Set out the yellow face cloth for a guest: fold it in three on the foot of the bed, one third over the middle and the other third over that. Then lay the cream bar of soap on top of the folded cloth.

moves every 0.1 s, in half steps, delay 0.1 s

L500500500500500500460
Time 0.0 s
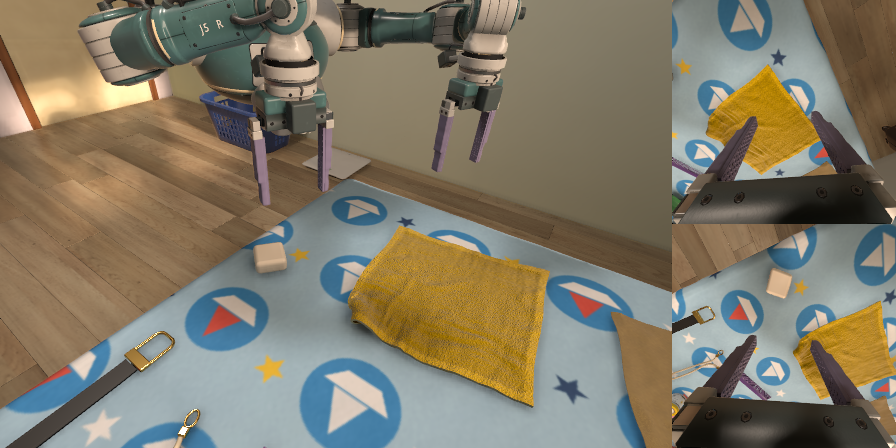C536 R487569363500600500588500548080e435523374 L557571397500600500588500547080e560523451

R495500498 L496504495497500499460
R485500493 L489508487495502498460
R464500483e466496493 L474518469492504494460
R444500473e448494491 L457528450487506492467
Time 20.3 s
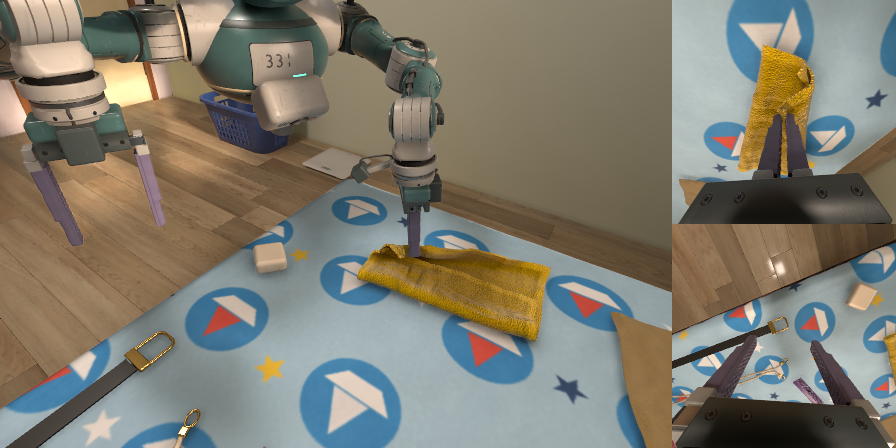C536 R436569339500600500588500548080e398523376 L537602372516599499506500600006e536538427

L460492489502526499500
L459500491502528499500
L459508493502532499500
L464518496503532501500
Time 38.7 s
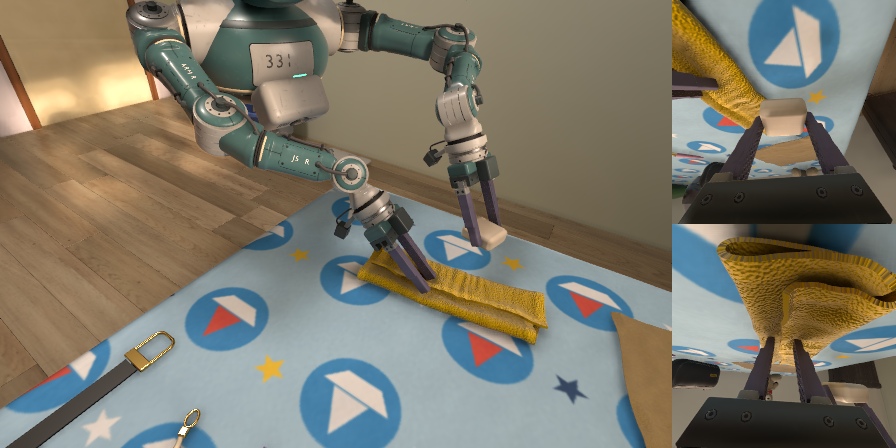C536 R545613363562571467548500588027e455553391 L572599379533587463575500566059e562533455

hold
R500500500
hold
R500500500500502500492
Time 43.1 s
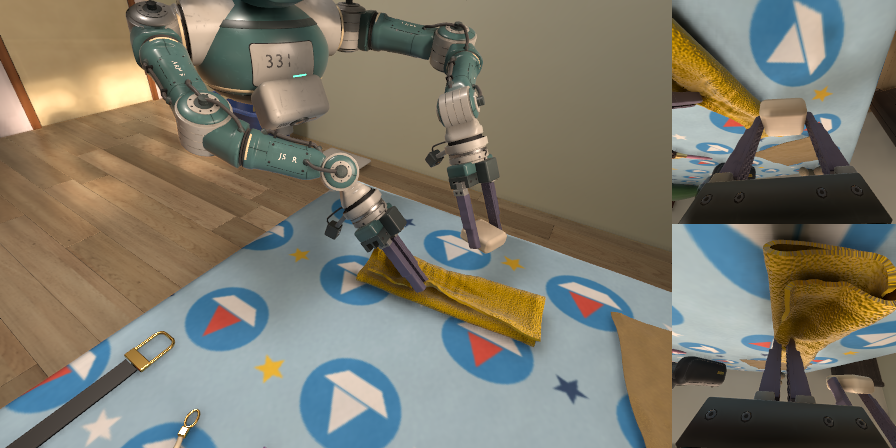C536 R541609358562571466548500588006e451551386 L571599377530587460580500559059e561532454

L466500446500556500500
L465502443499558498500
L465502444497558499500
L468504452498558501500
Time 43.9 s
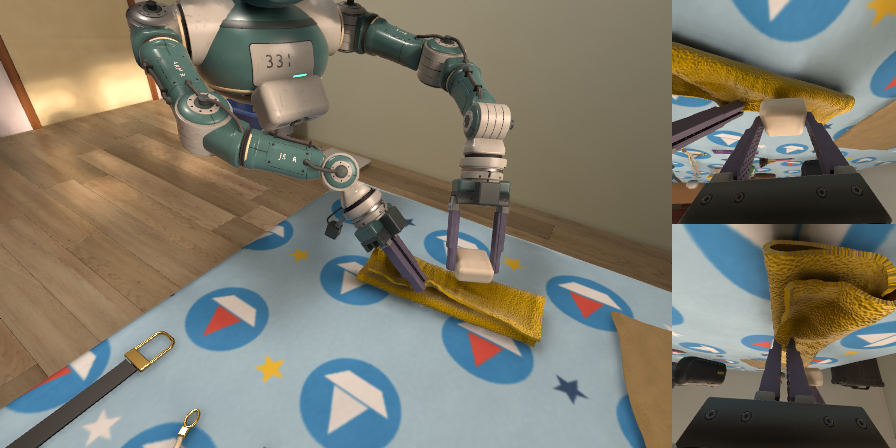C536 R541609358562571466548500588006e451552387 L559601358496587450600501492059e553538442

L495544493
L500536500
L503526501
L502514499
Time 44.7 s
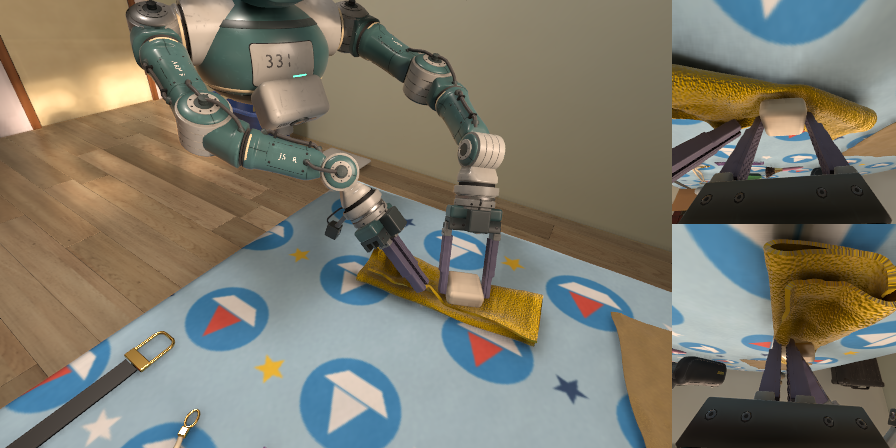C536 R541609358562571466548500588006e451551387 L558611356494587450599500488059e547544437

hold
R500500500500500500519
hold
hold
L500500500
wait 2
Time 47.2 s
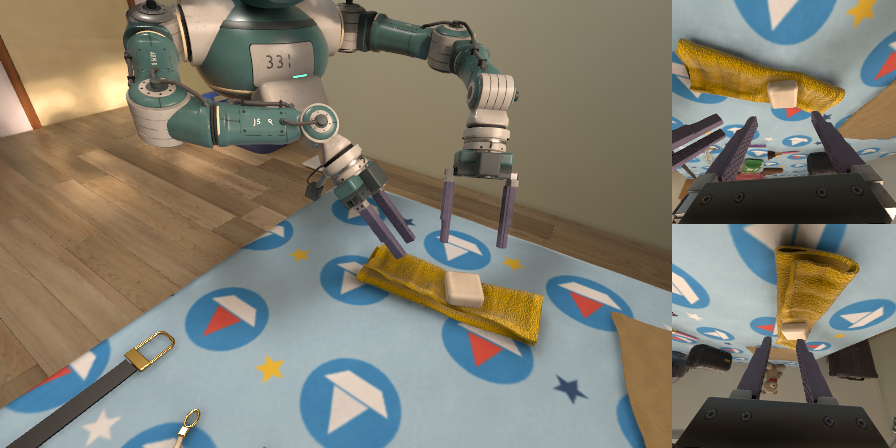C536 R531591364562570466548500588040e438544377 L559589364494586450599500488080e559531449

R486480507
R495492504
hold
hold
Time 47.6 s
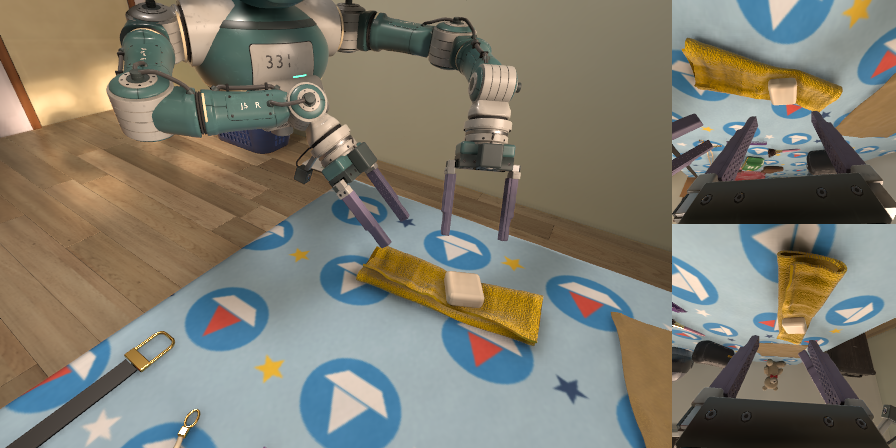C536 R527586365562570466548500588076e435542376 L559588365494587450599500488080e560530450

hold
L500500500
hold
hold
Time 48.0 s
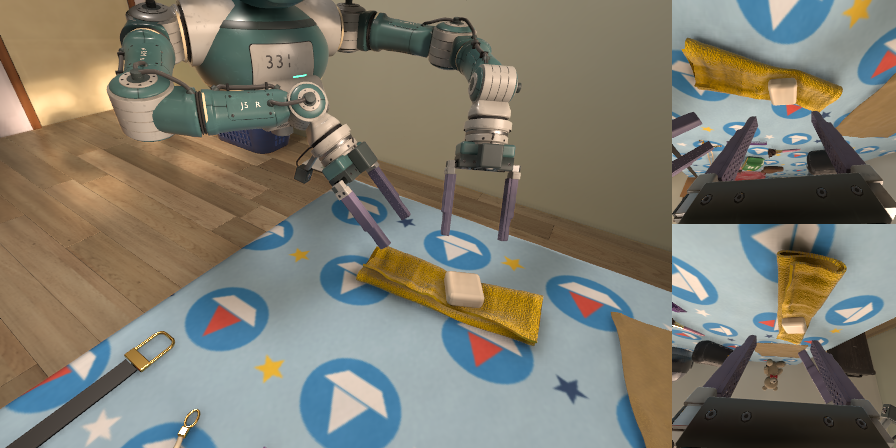C536 R527586365562570466548500588080e435542376 L559588365494587450599500488080e560530450

hold
hold
hold
hold
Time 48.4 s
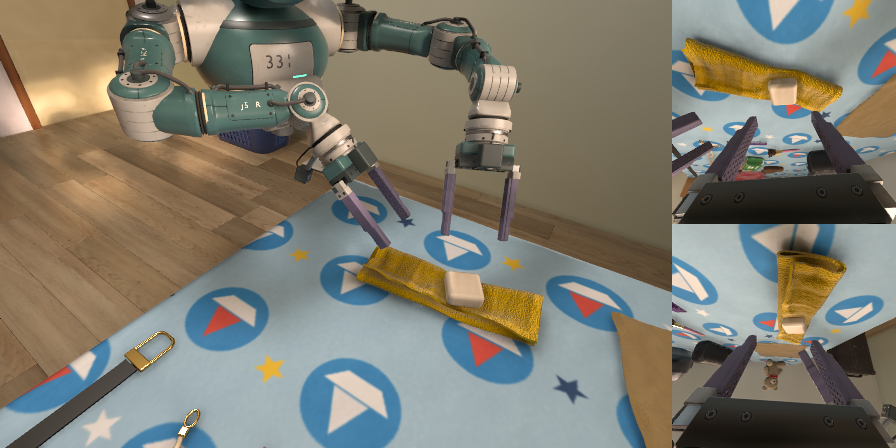C536 R527586365562570466548500588080e435542376 L559588365494587450599500488080e560530450

done
